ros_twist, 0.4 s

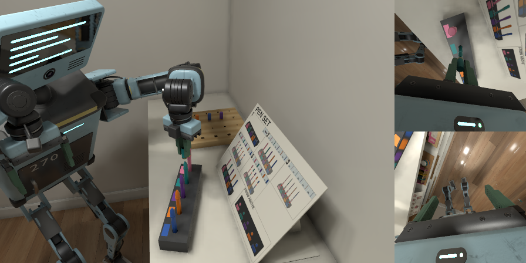R 347 -115 1064, 0 0 -100, 0 -100 0, 110. L 488 230 981, 0 0 -100, 100 2 0, 16. Base. Camera 952 -259 1489, -54 65 -54, 79 62 -4

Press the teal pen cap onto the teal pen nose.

right_twist: {linear: {x: 0.000, y: 0.000, z: 0.000}, angular: {x: 0.00, y: 0.00, z: 0.00}}
right_gripper: {position: 0.110}
left_twist: {linear: {x: 0.001, y: -0.001, z: -0.024}, angular: {x: 0.00, y: 0.01, z: -0.01}}
left_gripper: {position: 0.000}
cmd_vel: {linear: {x: 0.000, y: 0.000}, angular: {z: 0.000}}
